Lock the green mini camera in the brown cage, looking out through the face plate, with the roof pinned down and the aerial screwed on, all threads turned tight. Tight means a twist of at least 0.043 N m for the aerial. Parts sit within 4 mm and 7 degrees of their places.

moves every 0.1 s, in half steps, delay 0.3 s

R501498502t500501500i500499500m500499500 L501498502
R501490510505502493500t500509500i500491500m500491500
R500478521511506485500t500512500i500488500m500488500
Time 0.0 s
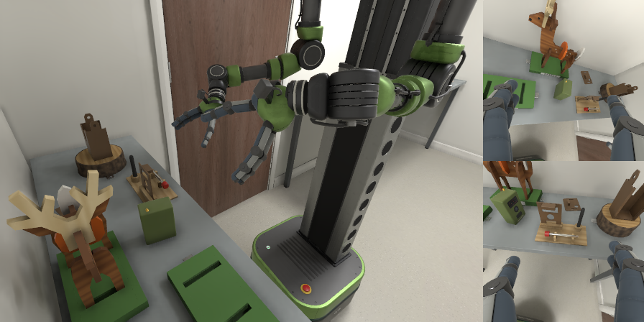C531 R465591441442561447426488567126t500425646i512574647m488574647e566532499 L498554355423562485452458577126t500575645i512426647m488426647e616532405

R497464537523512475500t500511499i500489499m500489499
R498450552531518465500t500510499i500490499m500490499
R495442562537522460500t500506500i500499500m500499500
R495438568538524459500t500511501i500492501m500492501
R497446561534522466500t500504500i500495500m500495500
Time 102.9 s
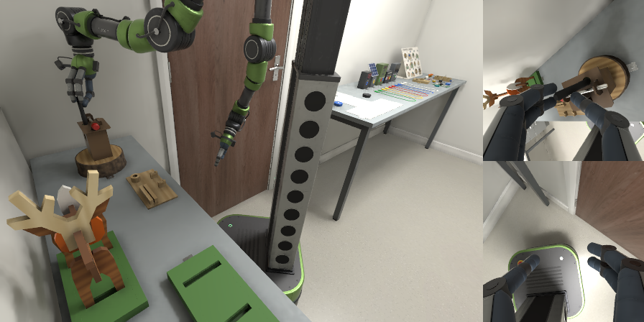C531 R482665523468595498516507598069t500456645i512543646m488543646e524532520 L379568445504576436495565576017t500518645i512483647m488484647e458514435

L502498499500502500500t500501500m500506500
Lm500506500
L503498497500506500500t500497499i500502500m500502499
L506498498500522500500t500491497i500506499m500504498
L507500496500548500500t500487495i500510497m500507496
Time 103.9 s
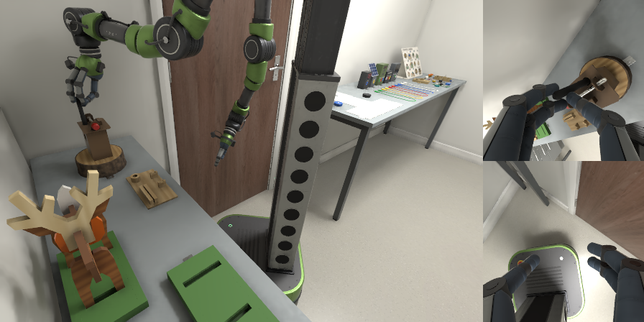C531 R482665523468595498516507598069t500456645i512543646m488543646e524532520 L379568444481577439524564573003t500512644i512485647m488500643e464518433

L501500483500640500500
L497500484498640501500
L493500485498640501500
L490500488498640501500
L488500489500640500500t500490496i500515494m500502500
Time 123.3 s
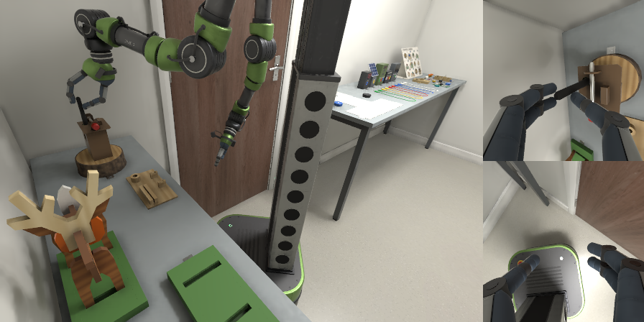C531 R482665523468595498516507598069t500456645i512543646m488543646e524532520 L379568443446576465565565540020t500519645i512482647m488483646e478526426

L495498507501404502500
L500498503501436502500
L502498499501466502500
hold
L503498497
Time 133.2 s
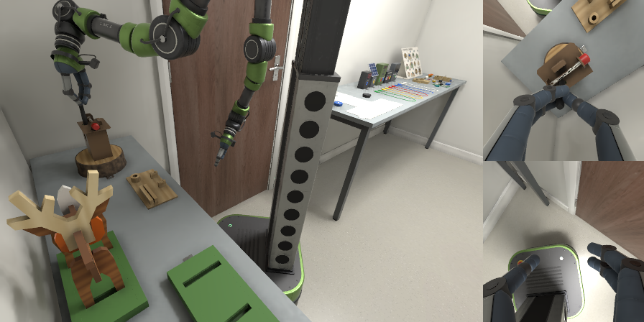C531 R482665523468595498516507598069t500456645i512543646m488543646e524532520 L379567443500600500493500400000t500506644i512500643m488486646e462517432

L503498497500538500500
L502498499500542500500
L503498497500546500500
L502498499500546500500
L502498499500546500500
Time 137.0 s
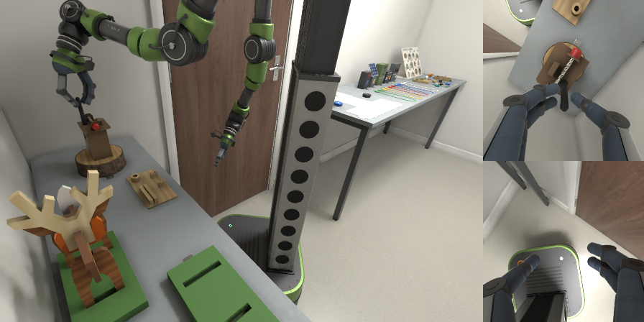C531 R482665523468595498516507598069t500456645i512543646m488543646e524532520 L379567443500600501480500402017t500519646i512485646m488484647e463518431

hold
hold
hold
L499500498t500496500i500504500m500505499
L496500498502502499500i500505500m500506499
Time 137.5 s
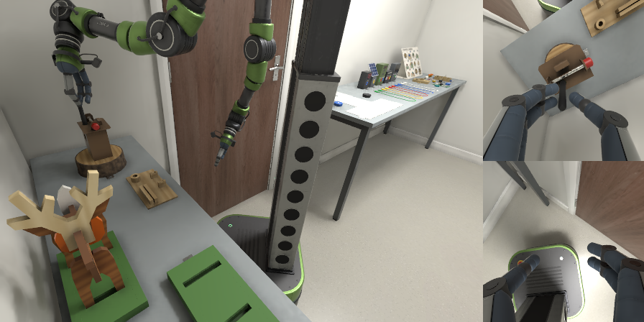C531 R482665523468595498516507598069t500456645i512543646m488543646e524532520 L380567443499600500509500400015t500517645i512485646m488484647e460516432

Lt500496500m500506500
Lt500495500i500505500m500499500
L502500496500502500500i500505500m500499500
Lt500501500i500505500
Lt500499500i500501500m500502500
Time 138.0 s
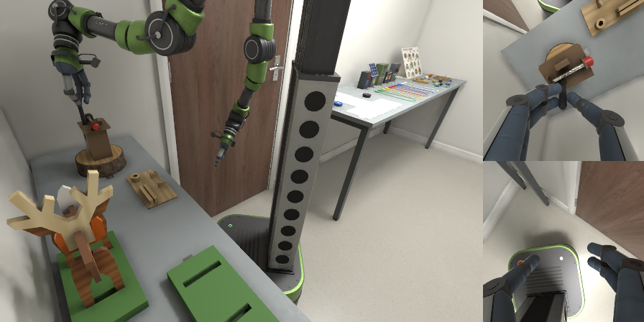C531 R482665523468595498516507598069t500456645i512543646m488543646e524532520 L379567443500600501508501400007t500513645i512489647m488487647e459515432

Lt500493497i500504498m500508498
Lt500485493i500509495m500513495
Lt500482491i500512494m500516493
Lt500484492m500516493
Lm500517493
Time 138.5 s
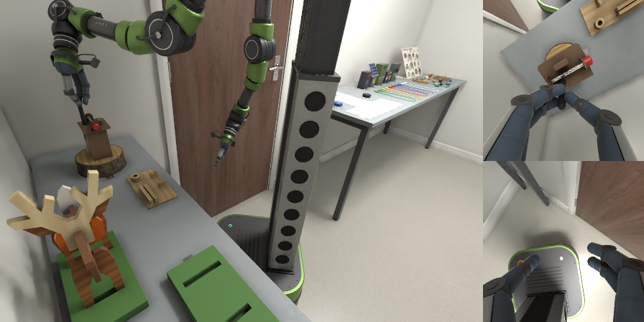C531 R482665523468595498516507598069t500456645i512543646m488543646e524532520 L379567443500600500507500400001t500509645i512495646m488487647e459515432

hold
L502496499500512500500
L502494499498526501500
L503494497498536501500
L503496497498536501500
L502496496500526500500
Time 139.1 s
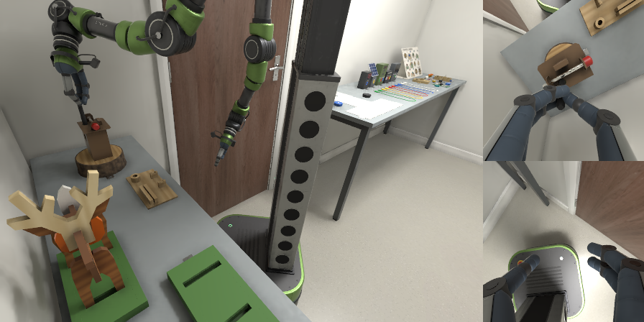C531 R482665523468595498516507598069t500456645i512543646m488543646e524532520 L379567443500600501503501400000t500507644i512500643m488487647e460516432

Lm500518492
hold
hold
hold
hold
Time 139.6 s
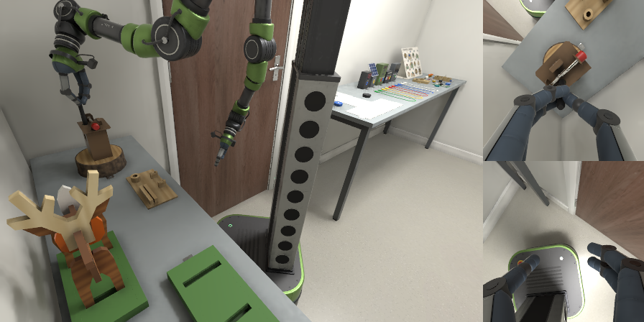C531 R482665523468595498516507598069t500456645i512543646m488543646e524532520 L379567443500600500484500401000t500507644i512500643m488487647e463518431

L503498500498508501500
L502498499498516501500
L502498499500524500500
L503498497500530500500
L502498496500536500500
L502498496500542500500
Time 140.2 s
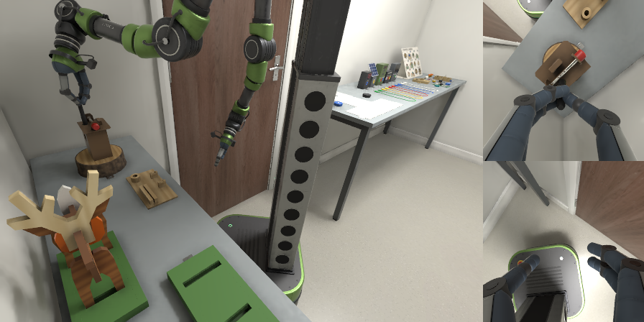C531 R482665523468595498516507598069t500456645i512543646m488543646e524532520 L379567443500600500478500403000t500507644i512500643m488487647e464519431

L500496497500546500500
L502498499500496500500
L503498500
hold
hold
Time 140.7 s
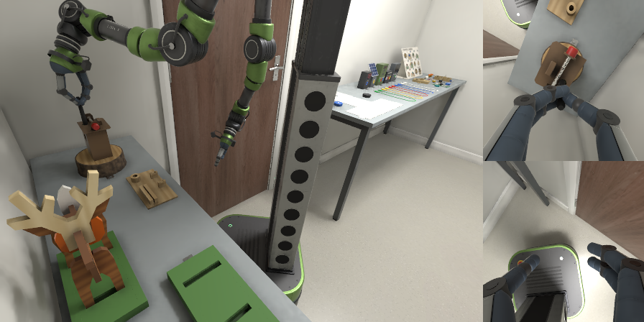C531 R482665523468595498516507598069t500456645i512543646m488543646e524532520 L379567442500600500451500413000t500506644i512500643m488487647e468521429

hold
L503496497498514501500t500489495i500504498m500516493
L502496496498526501500t500495498i500501500m500512495
L502496496498536501500t500497499i500499501m500510496
L500496497500536500500
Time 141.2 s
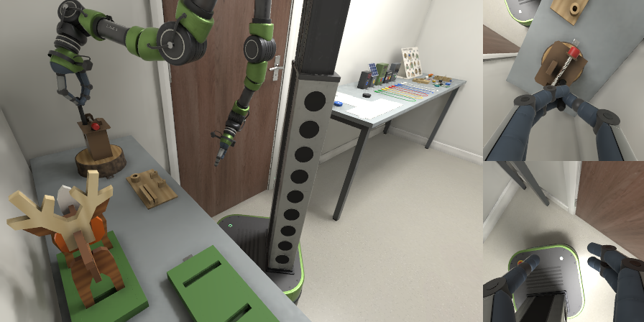C531 R482665523468595498516507598069t500456645i512543646m488543646e524532520 L379567442500600500461500408000t500507644i512500643m488487647e467520430

L500498497500526500500
Lt500494498
L502498499
hold
hold
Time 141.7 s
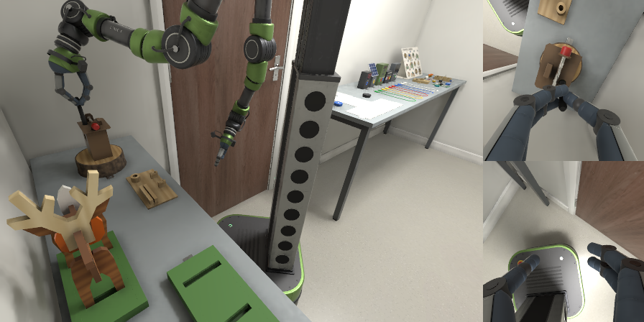C531 R482665523468595498516507598069t500456645i512543646m488543646e524532520 L378567442500600500442500419000t500508645i512498644m488488646e470522428

L502498499501508502500
L502496499501516502500
L502496499500524500500
L500498500500530500500
L502498499500536500500
L500498497500542500500
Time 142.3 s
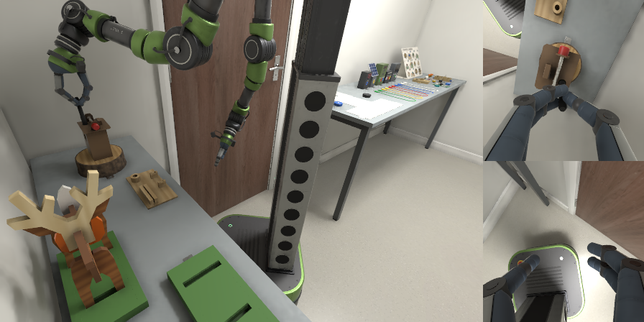C531 R482665523468595498516507598069t500456645i512543646m488543646e524532520 L378567442500600500436500423000t500508645i512498645m488488646e471523428

L499498498500544500500
L499498498501546502500
L499498498501546502500t500493497i500502499m500508498
L499498498501546502500
L498498501500546500500
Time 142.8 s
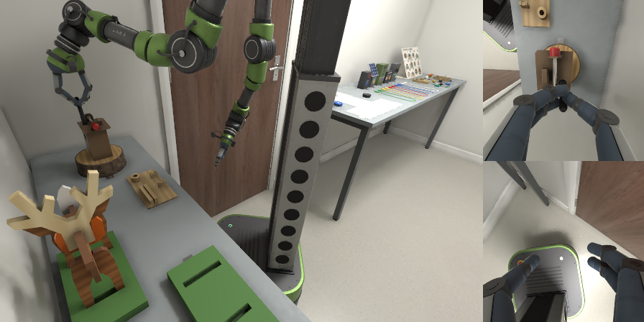C531 R482665523468595498516507598069t500456645i512543646m488543646e524532520 L378567442500600500416500446000t500507645i512498645m488489646e474525425

L498498501500546500500t500493496i500503499m500508497
L498498501500546500500t500491495i500504498m500509496
L498498501501542502500t500489495i500506498m500511496
L500496503501530502500t500488494i500507497m500512495
Lt500487493i500508496m500513494
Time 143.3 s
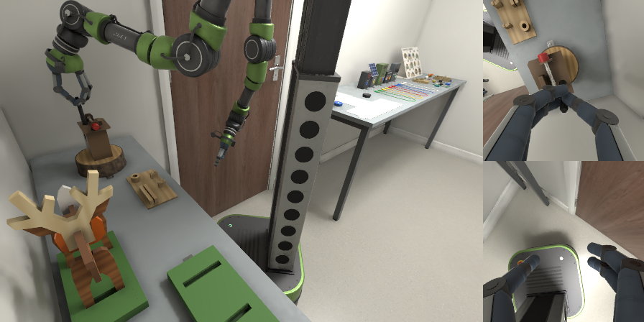C531 R482665522468595498516507598069t500456645i512543646m488543646e524532520 L377567441500600500403500476000t500506644i512498645m488490646e477526423

Lt500486492i500509495m500514494
hold
Lt500486492
L503498500500500500500
Li500509496
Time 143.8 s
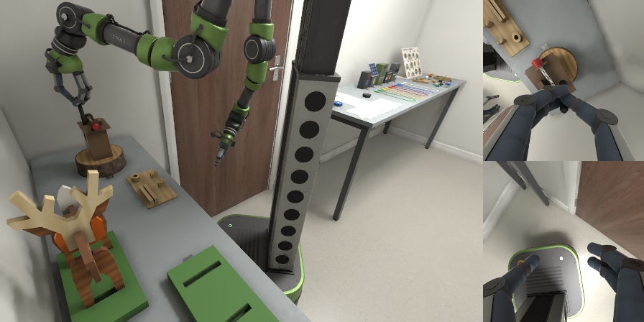C531 R482665522468595498516507598069t500456645i512543646m488543646e524532520 L377567441500600500400500496000t500504643i512499644m488490646e478526422

hold
Lm500514494
L503498500
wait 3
Lt500487493i500508496
L500498503t500491494i500505496m500511495
L498496504500494500500t500502499i500496500m500503498
L500496503500476500500t500513502i500487502m500495500
L501496504500452500500t500515503i500485503m500493501
L504496505500420500500t500515503m500493501
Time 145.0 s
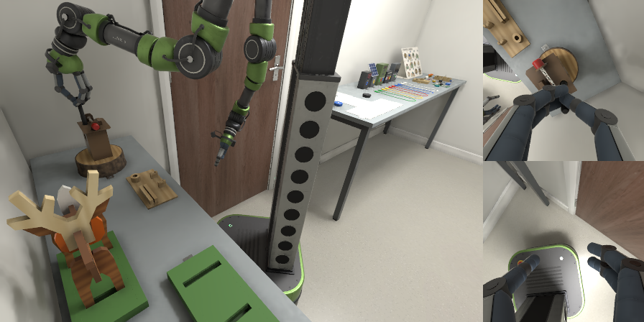C531 R482665523468595498516507598069t500456645i512543646m488543646e524532520 L378567441500600500400500496000t500503642i512498644m488492646e478526422

L507498502500392500500t500507502i500495501
L508498503498376501500t500502500m500499500
L507498502498370501500t500499500
L505498503498370501500t500498500
L505498503498372501500i500501500
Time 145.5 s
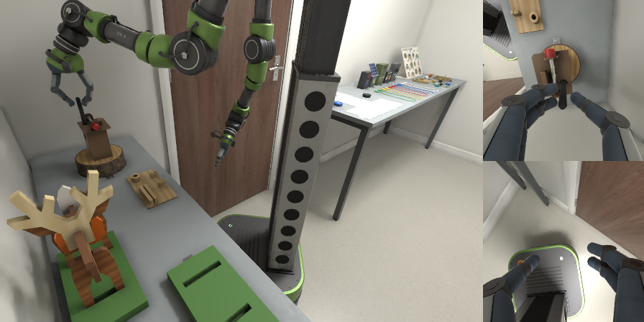C531 R482665523468595498516507598069t500456645i512543646m488543646e524532520 L378567442501600501416501446018t500519645i512484647m488484647e475525425

L504498505497392500500
L504496502499416498500t500499500
L503496500499450498500
hold
hold
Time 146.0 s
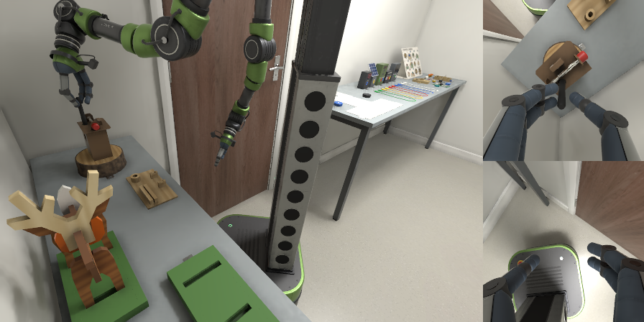C531 R482665523468595498516507598069t500456645i512543646m488543646e524532520 L379567443500600500494500400016t500517645i512484647m488484647e463518431

hold
hold
L501502502503502500500t500495500i500505500m500505500
hold
L503502500503504500500t500495500i500506500m500505500
Lt500495500i500506500m500499500
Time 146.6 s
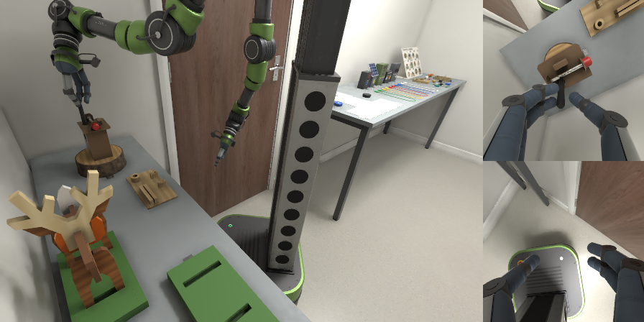C531 R482665523468595498516507598069t500456645i512543646m488543646e524532520 L379567443500600499509499400015t500517645i512485647m488484647e459515432

Lt500495500i500506500
Lt500499500i500503500m500502500
L502500499500502500500t500495497i500504497m500509497
Lt500489494i500508495m500514495
Lt500491496i500505497m500511496
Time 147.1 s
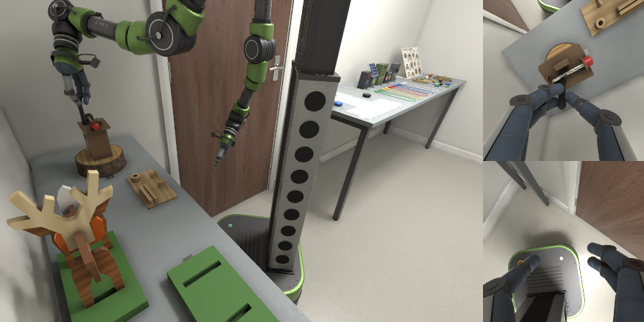C531 R482665523468595498516507598069t500456645i512543646m488543646e524532520 L379567443500600501507501400003t500510646i512493647m488485647e459516432

L503498500498502501500i500503499m500511496
L503498500498506501500t500494498i500500501m500510497
L503498500500512500500
L502498499500520500500m500509497
L502498496500528500500t500493497i500501499
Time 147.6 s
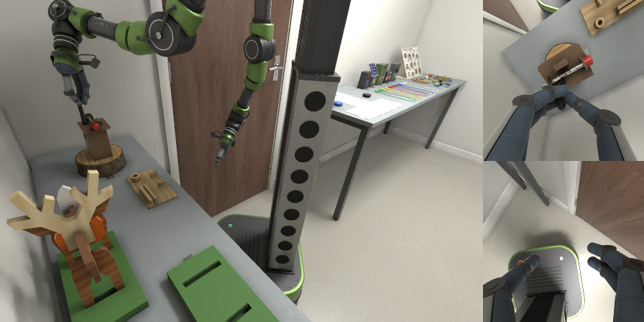C531 R482665523468595498516507598069t500456645i512543646m488543646e524532520 L379567443500600501506501400000t500509645i512498644m488487647e459516432

L502498496500536500500
L502498496500542500500
L502498496500544500500
L500498497500546503500
L500498497500546503500
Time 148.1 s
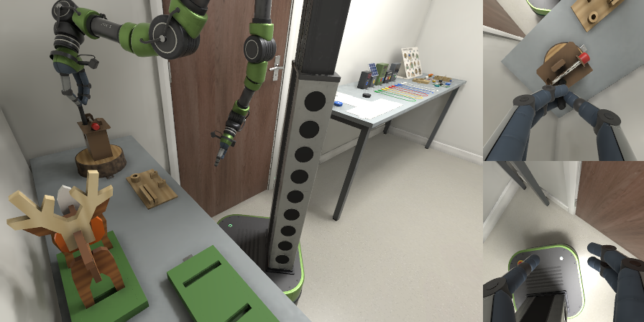C531 R482665523468595498516507598069t500456645i512543646m488543646e524532520 L379567443500600501486501401000t500509645i512498644m488487647e463518431

L500498497500546500500t500492496i500502499m500511495
L500498497500546500500t500491496i500503499m500512495
L500498497500546500500t500492496i500502499m500511495
L500498497500546503500t500495498i500501500m500509497
L500498497500546503500t500493497i500501499m500511496
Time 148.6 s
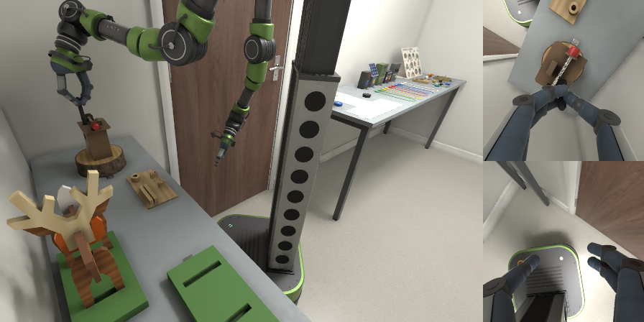C531 R482665523468595498516507598069t500456645i512543646m488543646e524532520 L379567442500600501453501412000t500508644i512498644m488488647e468521429

L500498497501546502500t500495498i500501500m500509497
L500498497500546500500i500500499
L499498498500546500500
L499498498500544500500i500501500
L499498498501544502500
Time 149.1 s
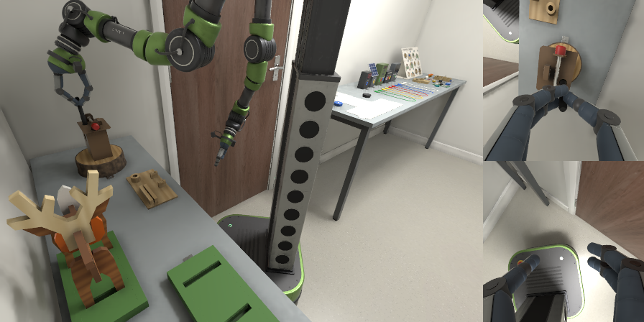C531 R482665523468595498516507598069t500456645i512543646m488543646e524532520 L378567442500600501427500432000t500508644i512498644m488489647e472524427

L499498498501546502500t500494497m500507497
L498498501501546502500
L498498501501546502500t500492497i500503499m500508497
L498498501498546501500t500490496i500504498m500510496
L500498503498544501500t500489495i500506498m500511496
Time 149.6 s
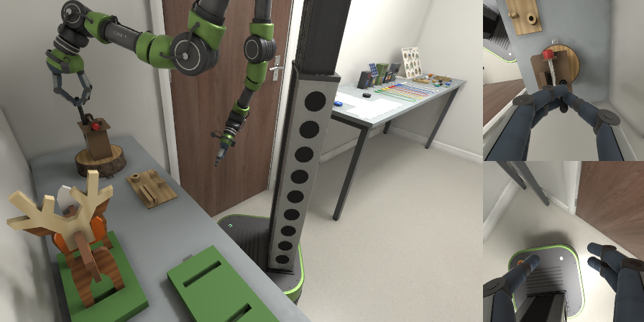C531 R482665522468595498516507598069t500456645i512543646m488543646e524532520 L378567442500600501406501465000t500507644i512498644m488489646e476526424

L500498503501530502500t500488494i500507497m500513495
L500498503t500487493i500508496m500514494
Lt500486492i500508495
L501498504500500500500i500509495m500515493
hold
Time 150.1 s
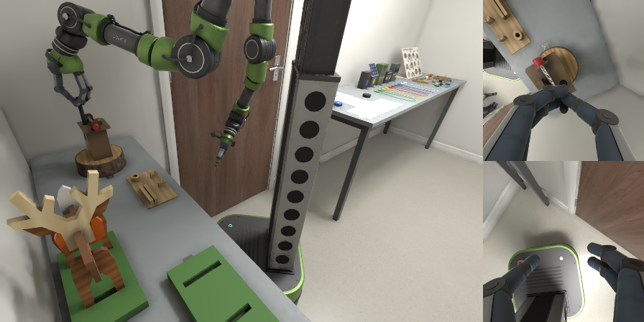C531 R482665522468595498516507598069t500456645i512543646m488543646e524532520 L377567441500600500400500494000t500505644i512498644m488490646e478526422

L501498502500500500500
Lm500515494
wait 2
L503498503500498500500
L501496504500494500500t500491495i500505498m500512495
L501496504500476500500t500501499i500495501m500503498
L504498505500454500500t500510502i500487502m500496500
L507498505500420500500t500513502i500486502m500495500
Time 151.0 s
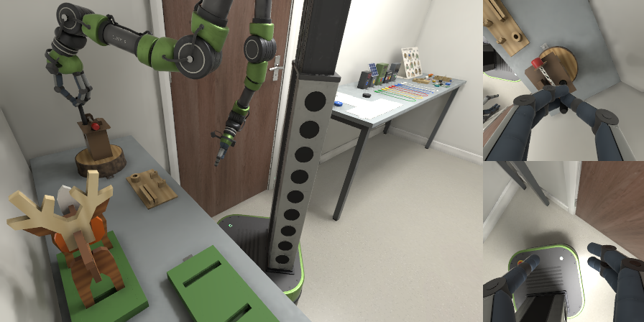C531 R482665523468595498516507598069t500456645i512543646m488543646e524532520 L377568441500600501400500495000t500504643i512499644m488490646e478526422

L507498505500392500500t500512503i500490502m500495501
L507498505499376498500m500497500
L505498503499370498500t500501500
L505496503499370498500
L505496503497372500500
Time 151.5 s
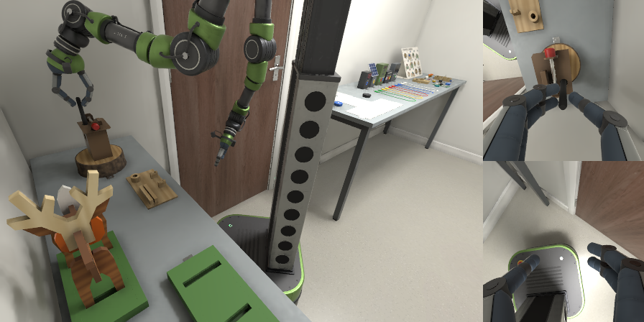C531 R482665523468595498516507598069t500456645i512543646m488543646e524532520 L378568442500600501416501446015t500517646i512485646m488485647e475525425

L505496503497392500500
L504498502497416500500
L503498500500450500500
hold
hold
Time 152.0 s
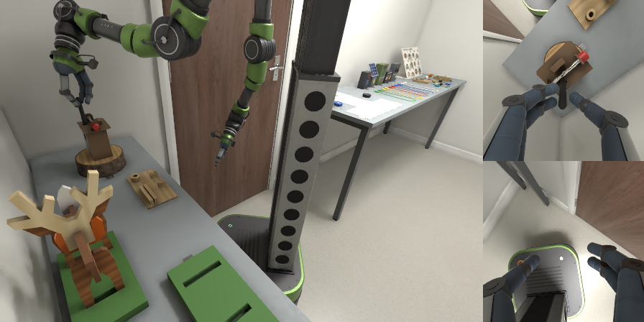C531 R482665523468595498516507598069t500456645i512543646m488543646e524532520 L379567443500600501493501400016t500517645i512485647m488484646e463518431

hold
hold
Lt500496500i500505500m500504500
L504498499499502498500
Lt500496500i500505500m500504500
Lt500496500i500505500m500499500
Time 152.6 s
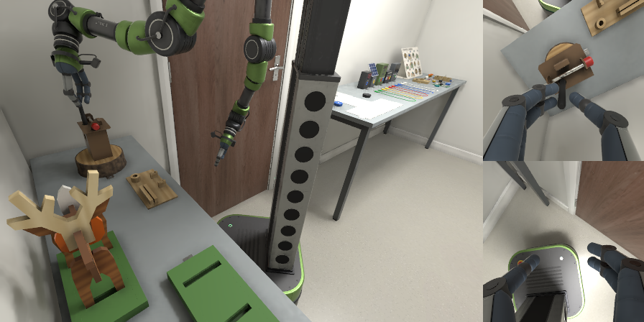C531 R482665523468595498516507598069t500456645i512543646m488543646e524532520 L379567443500600501509501400016t500517645i512485647m488484646e459515432

L502500499500502500500t500496500i500505500m500499500
Lt500496500i500505500
L502498499500502500500t500495500i500504500
Lt500497499i500502499m500503499
L502498499500502500500t500494496i500505497m500508497
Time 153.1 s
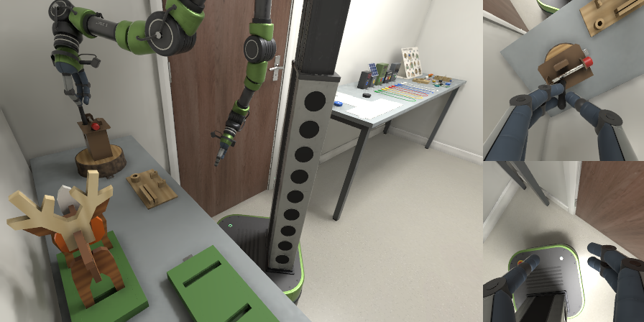C531 R482665523468595498516507598069t500456645i512543646m488543646e524532520 L379567443500600500507500400004t500510645i512493647m488485647e459515432

Lt500494496
L502498499500506500500t500493497i500505498m500509497
L502498499500512500500
L503498497501520502500
L503498497501528502500
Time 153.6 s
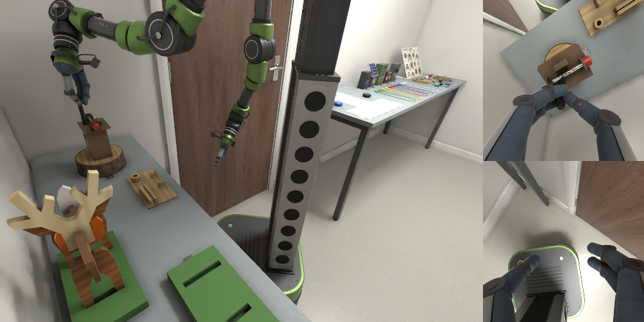C531 R482665523468595498516507598069t500456645i512543646m488543646e524532520 L379567443501600500506500400000t500508644i512498645m488486646e459515432

L503498497500536500500
L502498499500542500500
L502498496500544500500
L502498496500544500500
L502498496498536501500
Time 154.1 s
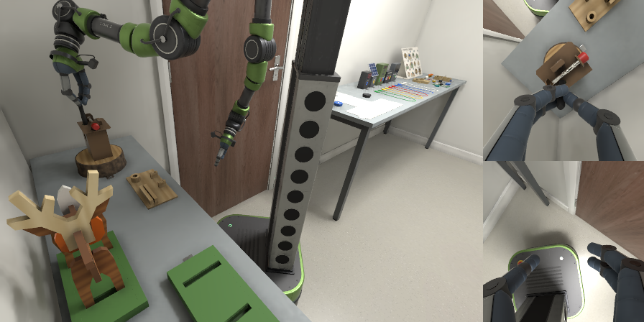C531 R482665523468595498516507598069t500456645i512543646m488543646e524532520 L379567443501600500483500401000t500508645i512499645m488486646e463518431

L502498499500526503500
L502498499500500500500t500492496i500504498m500510496
hold
L502498499
Lm500510497
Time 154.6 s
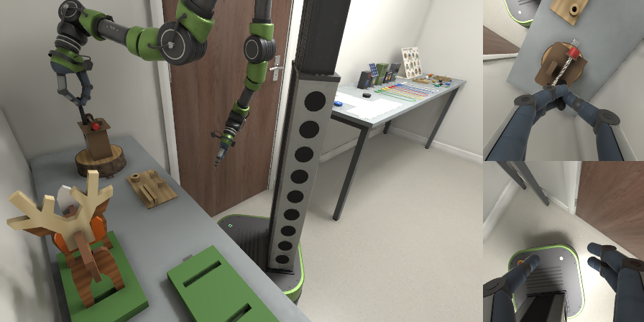C531 R482665523468595498516507598069t500456645i512543646m488543646e524532520 L379567443500600500461500408000t500507644i512499645m488486646e467520430

hold
hold
L502498499501508502500
L502496499500522503500t500492496i500504498m500511496
L500496497500532503500t500491496i500505498
L500496497500538503500m500512496
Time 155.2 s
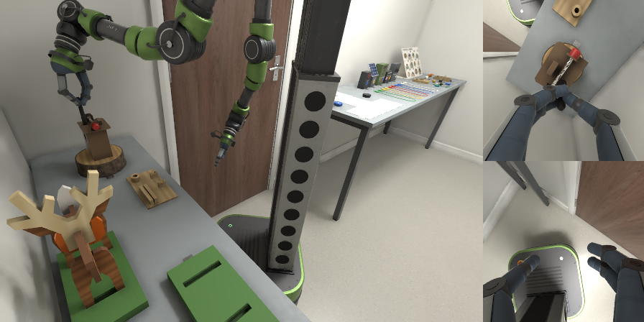C531 R482665523468595498516507598069t500456645i512543646m488543646e524532520 L379567442501600500464500407000t500507644i512499645m488486647e466520430

L500496497500530500500
L502498499500518500500
L502498499t500489495i500506497m500512495
Lt500487494i500507496m500514494
Lt500486492i500508495m500515493
